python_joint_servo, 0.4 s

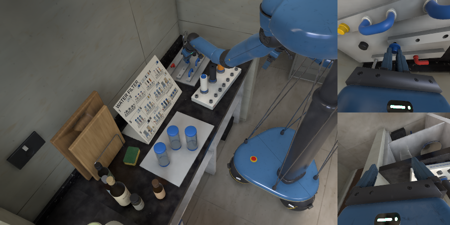R joints -26 -17 126 0 -92 0, 354 -82 868, 27 13 -95, -43 90 0, 94. L joints 7 34 53 -2 -64 6, 707 298 829, 38 8 -92, -21 98 0, 15. Torso joints 706. Base. Camera -513 856 1988, 59 -17 -79, -44 -89 -13
right.servo_j([-0.453, -0.304, 2.207, -0.001, -1.600, 0.003])
right.gripper.move(0.094)
left.servo_j([0.119, 0.586, 0.932, -0.034, -1.123, 0.097])
left.gripper.move(0.015)
torso.move(0.706)
base.move(0.000, 0.000, 0.000)

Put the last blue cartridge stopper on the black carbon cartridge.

right.servo_j([-0.456, -0.305, 2.209, -0.003, -1.601, 0.006])
left.servo_j([0.133, 0.578, 0.946, 0.014, -1.120, -0.033])
left.gripper.move(0.000)
